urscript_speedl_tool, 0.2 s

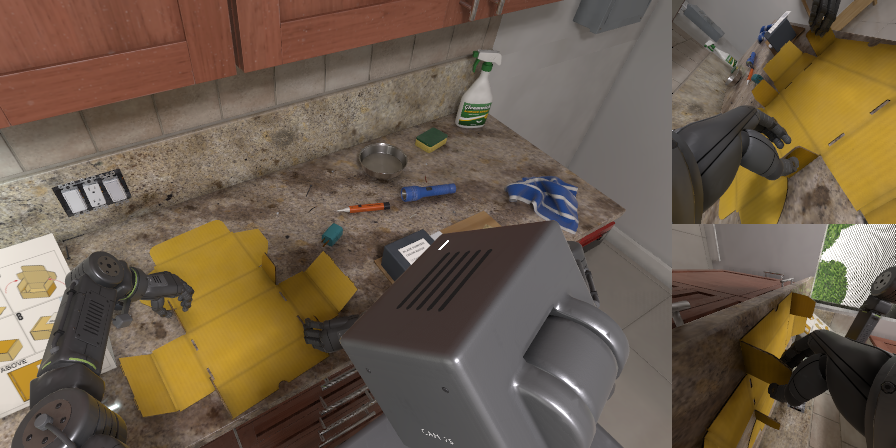R 1 810 464, -48 57 66, -80 1 -60, 24, tips 13 22 104, 17 58 105, 3 58 105, -10 58 102, -24 60 92. L -302 797 493, 0 100 0, -81 0 -59, 21, tips 13 -25 104, 17 -57 105, 4 -59 105, -10 -59 102, -23 -60 92. Base. Camera 868, 3 73 69, 100 -4 0

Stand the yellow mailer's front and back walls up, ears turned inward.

speedl(in_tool([0.000, 0.000, 0.005, 0.00, 0.00, 0.00]), a=5) # right
rq_move(197) # right
set_thumb([0.002, 0.029, -0.005]) # right
set_index([0.000, -0.018, -0.004]) # right
set_middle([0.000, -0.005, -0.001]) # right
set_ring([0.000, 0.000, 0.000]) # right
set_little([0.000, 0.000, 0.000]) # right
speedl(in_tool([0.000, 0.000, 0.006, 0.00, 0.00, 0.00]), a=5) # left
rq_move(182) # left
set_thumb([0.000, 0.026, 0.007]) # left
set_index([0.000, -0.009, 0.000]) # left
set_middle([0.000, 0.000, 0.000]) # left
set_ring([0.000, 0.000, 0.000]) # left
set_little([0.000, 0.000, 0.000]) # left
set_base([0.000, 0.000, 0.00])
